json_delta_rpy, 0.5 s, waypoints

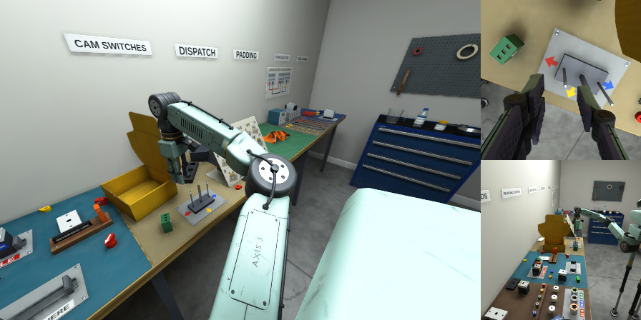R 694 -294 180, 0 0 -100, 38 -92 0, 34. Base. Camera 215 -68 523, 57 -65 -50, -75 -66 0

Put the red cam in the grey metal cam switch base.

{"arm": {"position": {"x": -49.5, "y": -166.3, "z": -36.3}, "rotation": {"roll": 0.2, "pitch": 0.7, "yaw": 8.0}, "grip": 0.29}}
